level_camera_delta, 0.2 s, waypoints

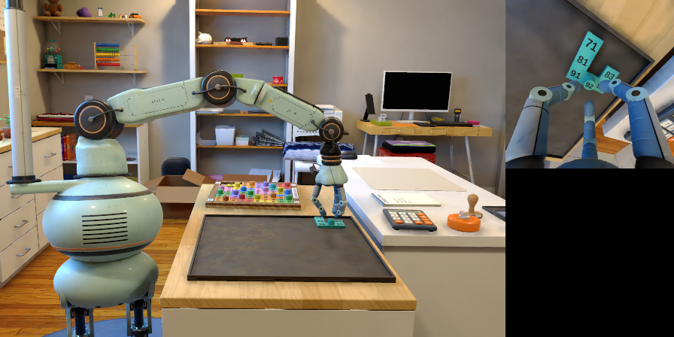R 249 422 1366, 6 100 0, 100 -6 1, 33, tips 0 -24 147, 21 12 147, -22 12 147. Base. Camera 1197, 0 21 98, 100 -2 0

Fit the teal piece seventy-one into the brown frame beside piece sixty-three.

R502518501500500500489t500506500i495497500m504498500
